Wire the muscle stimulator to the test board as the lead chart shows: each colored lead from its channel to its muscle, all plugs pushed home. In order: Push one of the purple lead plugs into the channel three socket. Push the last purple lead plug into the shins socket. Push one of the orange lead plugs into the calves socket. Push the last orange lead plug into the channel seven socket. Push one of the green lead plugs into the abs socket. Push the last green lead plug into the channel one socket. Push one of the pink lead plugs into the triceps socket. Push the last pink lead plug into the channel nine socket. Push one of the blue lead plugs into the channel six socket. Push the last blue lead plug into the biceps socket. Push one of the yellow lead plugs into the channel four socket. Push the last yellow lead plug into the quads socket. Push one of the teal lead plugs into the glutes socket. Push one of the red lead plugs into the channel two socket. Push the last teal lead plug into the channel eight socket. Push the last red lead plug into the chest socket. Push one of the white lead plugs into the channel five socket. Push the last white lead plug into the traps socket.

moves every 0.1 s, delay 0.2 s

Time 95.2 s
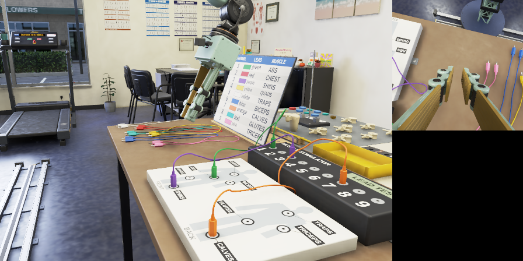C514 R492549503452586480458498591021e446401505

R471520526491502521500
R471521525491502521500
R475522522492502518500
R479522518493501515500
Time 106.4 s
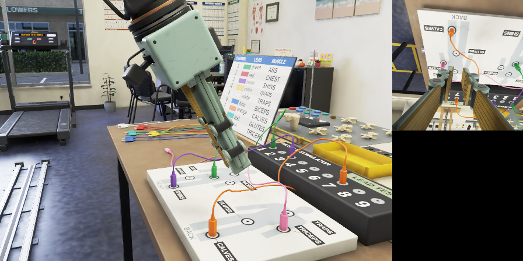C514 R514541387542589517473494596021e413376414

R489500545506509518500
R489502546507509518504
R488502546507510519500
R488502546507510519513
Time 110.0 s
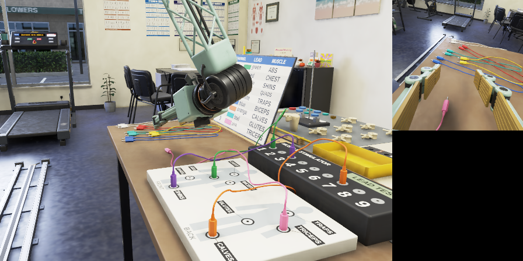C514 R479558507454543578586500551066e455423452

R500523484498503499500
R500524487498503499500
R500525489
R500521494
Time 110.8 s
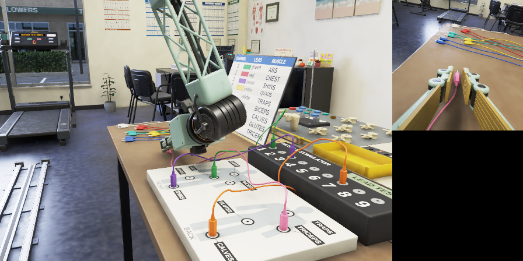C514 R479575499459544580589500546021e458435444

R500501500499501500490
R500501500499501500490
R500501500499500500490
R500501500500500500491
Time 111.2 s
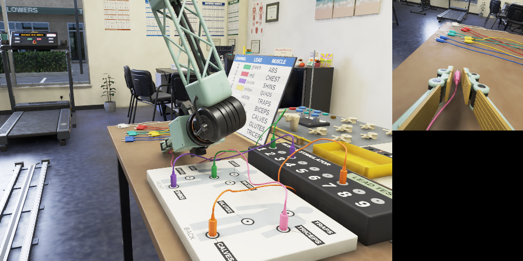C514 R479575499459545580589500546021e458434444

R500500500500500500493
R500500500500500500493
R500500500500500500494
hold
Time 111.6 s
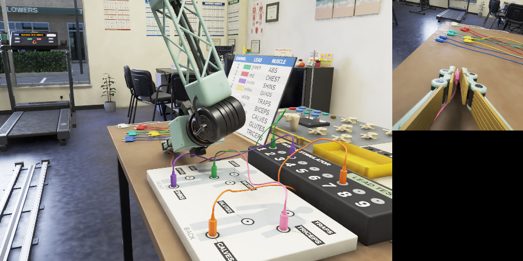C514 R479575499459545579589500545013e458434444

hold
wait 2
R501493499
R502483498
R504469495499499499500
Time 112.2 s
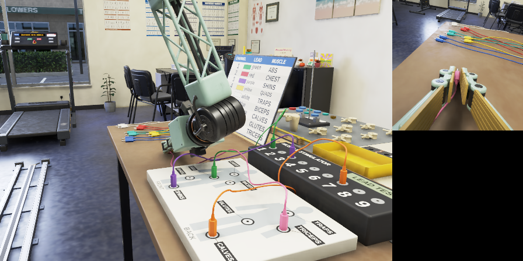C514 R479574499459545580589500545012e457433444

R507459493499497497500
R511451490498494494500
R514449488498491490500
R519451484498488488500
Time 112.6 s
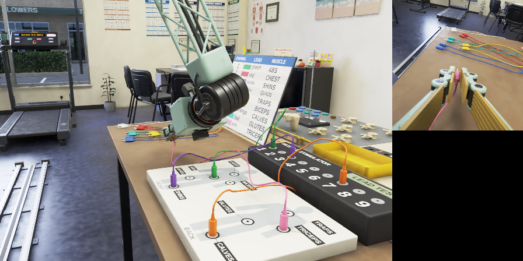C514 R482559496460549578588496548012e453419445

R523455479498487487500
R528464473498487486500
R531471469498487486500
R534480466497488485500
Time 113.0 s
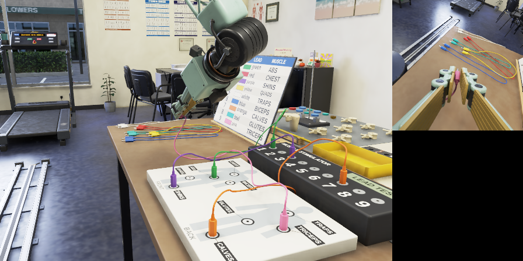C514 R491540487458560568576482563012e447405447

R535487465497488485500
R535492465497488485500
R536496464497488485500
R535498464497488485500
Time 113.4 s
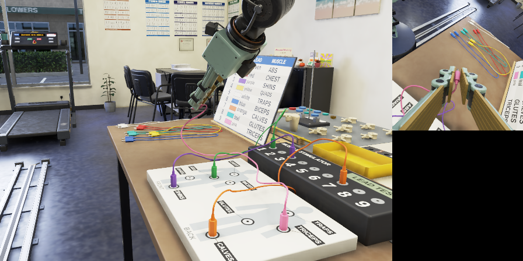C514 R505533473460571558559471576012e446404445

R534499463497489484500
R534499462496489483500
R534499462496489483500
R534498463496488483500
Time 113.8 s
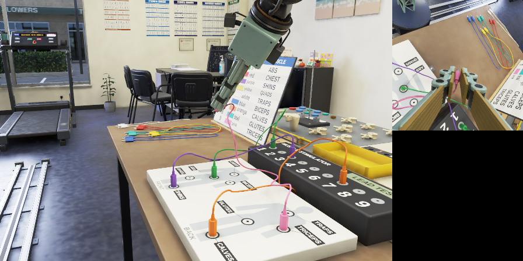C514 R519531458467580550538463585012e447408442

R533499463496488484500
R533499463496489484500
R533500462496489483500
R533500462496488483500
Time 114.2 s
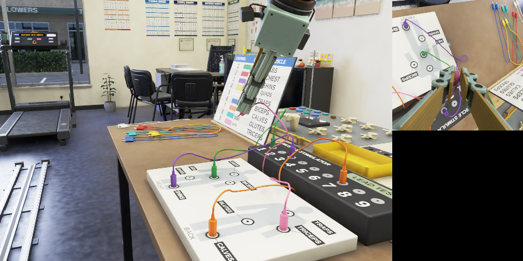C514 R533530443477588541514461591012e447411438

R533500462496488483500
R533501461496489483500
R532500460496489483500
R532500461496489482500
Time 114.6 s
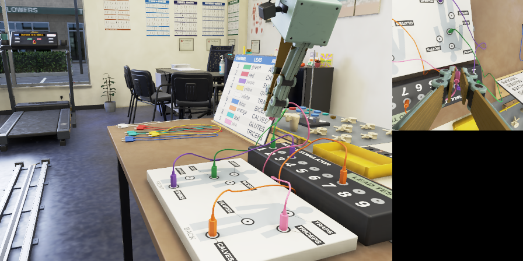C514 R546529427490593535490464593012e448415432

R532501462496489483500
R532502460496489483500
R533503460497489483500
R532504461497489482500
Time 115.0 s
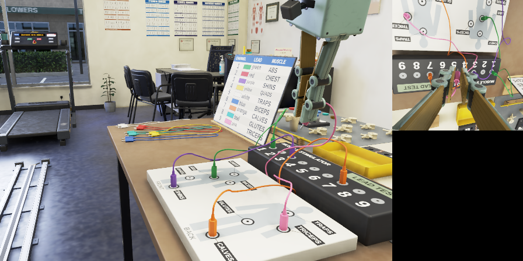C514 R559529411505595530467473590012e447420425

R532508460497489482500
R531514461497489482500
R530520462497489482500
R525529468497490484500
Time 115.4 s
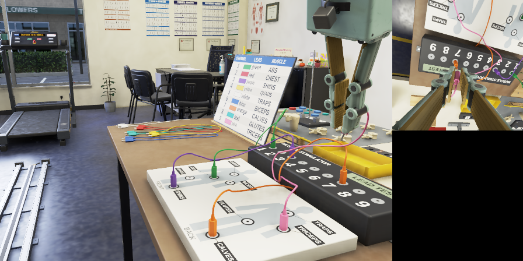C514 R572531395520594529447486584012e448431417

R518536476497492486500
R510538487498495490500
R504533495
R501525499499500497500
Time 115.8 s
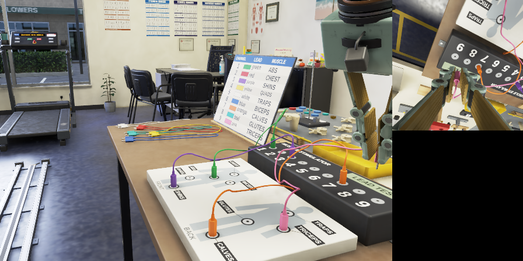C514 R579543385532590530435498576012e448442410

R500517500
R499508499
hold
R500501500
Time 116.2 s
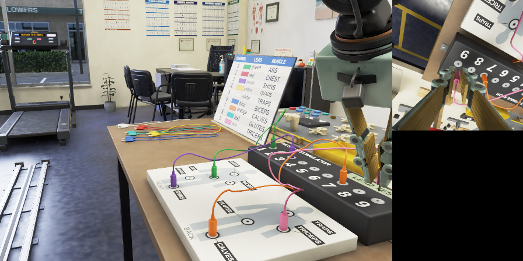C514 R579551385535589529435500576012e448442409

hold
hold
hold
hold
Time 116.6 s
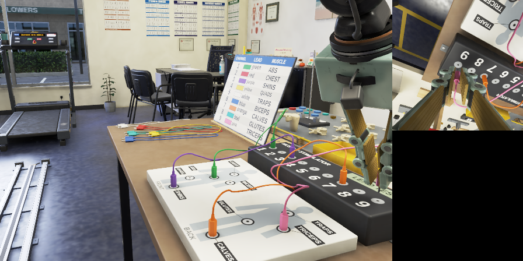C514 R579551385534589529435500576012e448442410

R500503499
R500507499
R500509499
R500507500
R499505500
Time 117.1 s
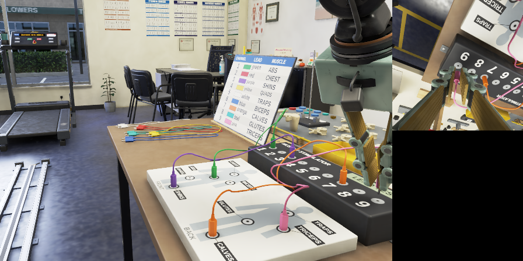C514 R579553385534589529435500576012e448444409

R500505500
R500505500
R500504500
hold
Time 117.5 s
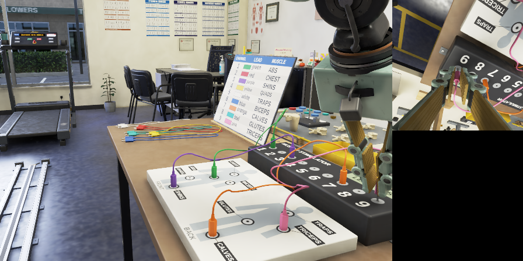C514 R579555385534589529435500576012e448445409

hold
R500502500
hold
hold
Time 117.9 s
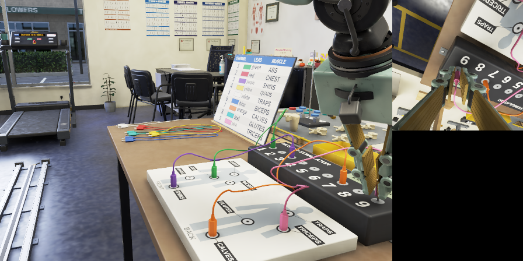C514 R579556385535589529435500576012e448445409

R500505500
R499508500
R499511500
R499511500
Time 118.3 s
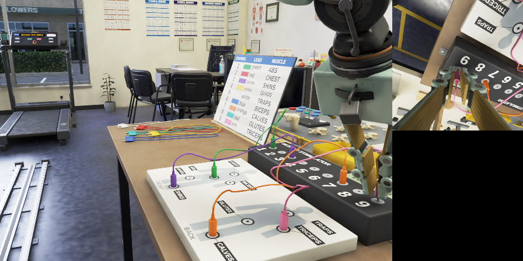C514 R579556385535589529435500576012e448446409

R499512499
R499513499
hold
R499508500
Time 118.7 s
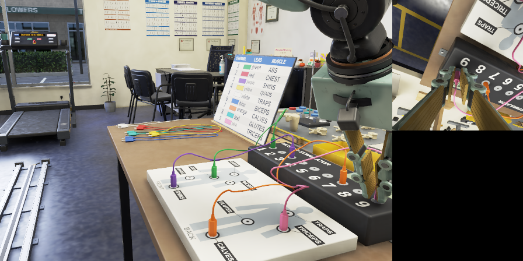C514 R579558385535589530435500576013e448447408

hold
hold
R500504500
R500501500499500502510
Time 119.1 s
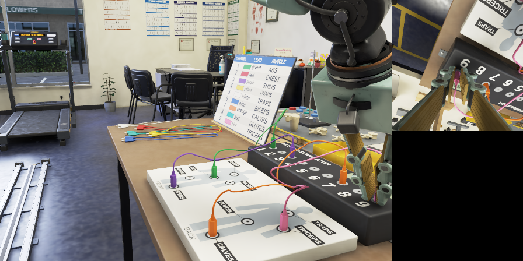C514 R579558385535589530435500576012e448447408

R500500500499500501508
R500500500
hold
hold
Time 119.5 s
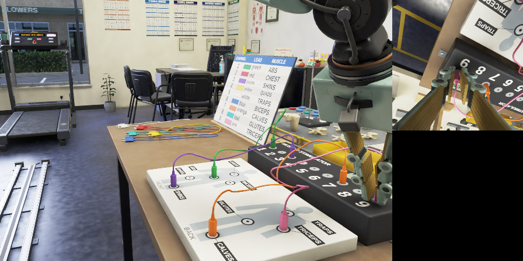C514 R579558385535589529435500576012e449447409

hold
R500499500
R498493498
R494484495
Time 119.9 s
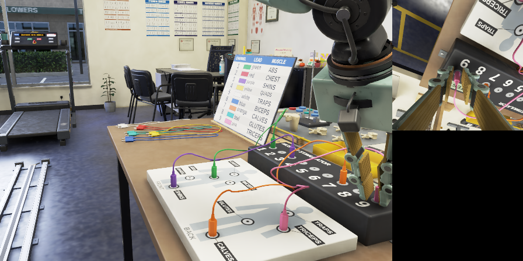C514 R579558385535589529435500576021e449447409

R489470491
R484461488
R477456492500500501500
R471459500500500502500
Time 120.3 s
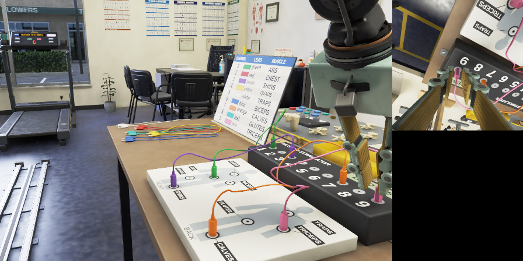C514 R575548382535589529435501576021e445435408

R465470517499500504500
R462483530498501507500
R462494540496502511500
R463498543494502513500
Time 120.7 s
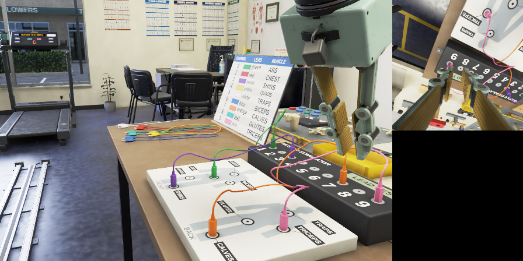C514 R562536386534590527437500577021e437411412

R465503544494502515500
R466505545494502515500
R467506545494502515500
R466506545494502515500
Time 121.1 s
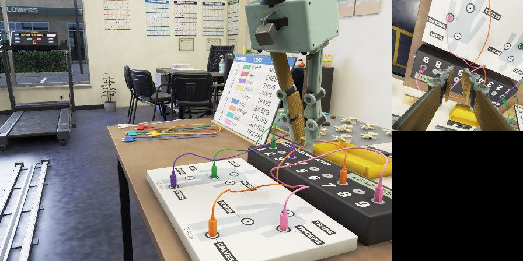C514 R547536404521596519440497580021e435395426

R466507544494502516500
R467507545494502515500
R467506545494503515500
R466507545494503515500
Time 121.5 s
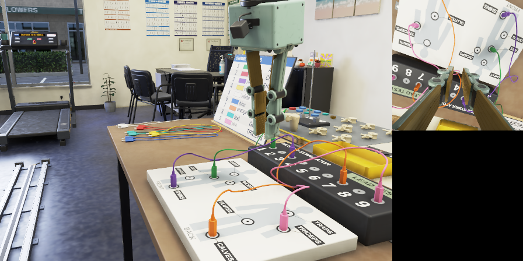C514 R533538422504599510444494583021e435388441

R467508544494503515500
R466508545494502515500
R467507544494502514500
R467507545495503514500
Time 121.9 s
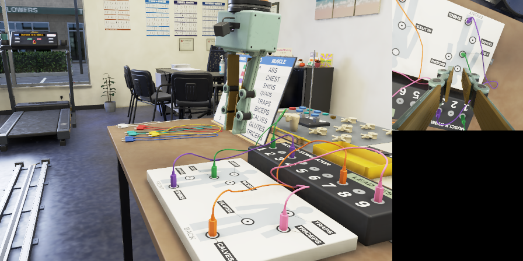C514 R519541440487599502450492586021e437386455

R466508545495503514500
R466509544494503514500
R466508544494503514500
R467508544495503514500
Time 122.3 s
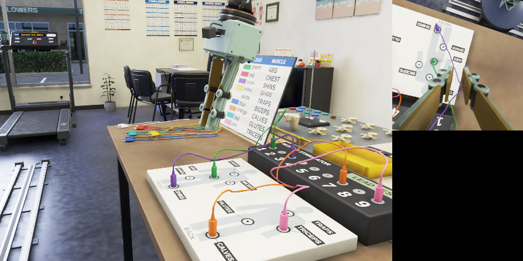C514 R505544458471596495455491589021e439387469

R467508544495503514500
R466509544495504515500
R466509544494504515500
R467509544495503514500
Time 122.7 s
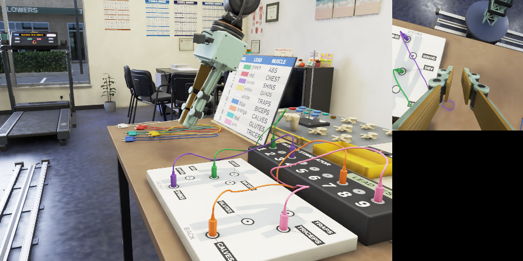C514 R491547476455589489461491591021e443392482

R466509545495503514500
R466509544495504514503
R466510544495504514500
R466509543495504513500
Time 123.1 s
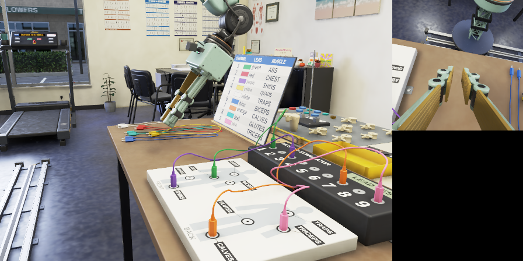C514 R477550494440578484466493594021e446400496

R466509543495504513500
R466510543495504514500
R466511544495504514500
R466512543495504514500
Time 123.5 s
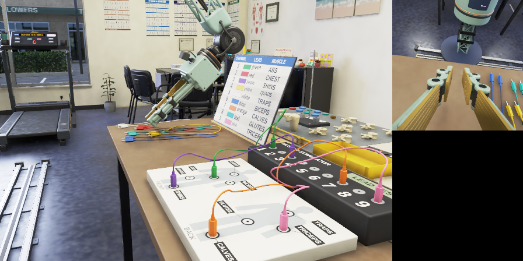C514 R463553511427566481471495596024e449409510

R467514540495504513500
R471516536495504513500
R476517529495504512500
R482518522496504510500
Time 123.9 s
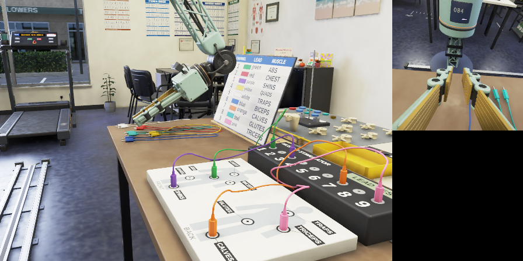C514 R450559528416551479475499597024e451423523

R489516515
R494512508
R497507503
R499503501
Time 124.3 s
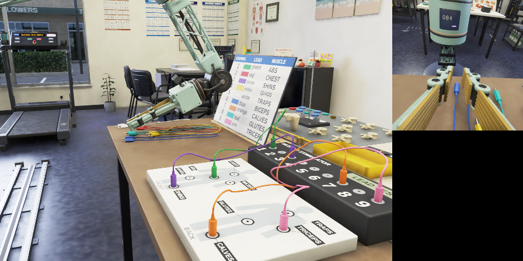C514 R445565534412542480478501598024e453434529

hold
hold
R500506500500500500497
R500513501
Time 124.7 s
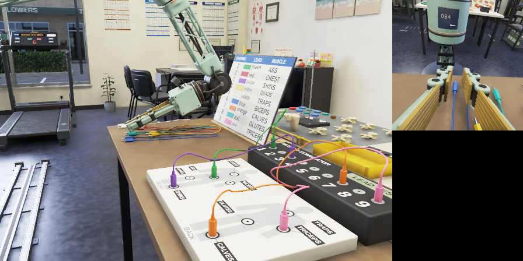C514 R444565534412543481479500598024e453434528

R500519501
R500521500500499500500
R500518500
R500512500
